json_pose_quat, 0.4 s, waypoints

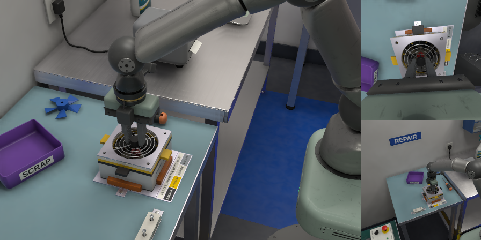R 528 222 896, 0 0 -100, -100 0 0, 23. Base. Camera 191 894 1586, 24 -72 -65, -95 -32 0
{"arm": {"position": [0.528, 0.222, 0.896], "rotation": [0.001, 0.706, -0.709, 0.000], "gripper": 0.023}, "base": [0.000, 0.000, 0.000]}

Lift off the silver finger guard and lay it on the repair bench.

{"arm": {"position": [0.526, 0.253, 0.915], "gripper": 0.000}}
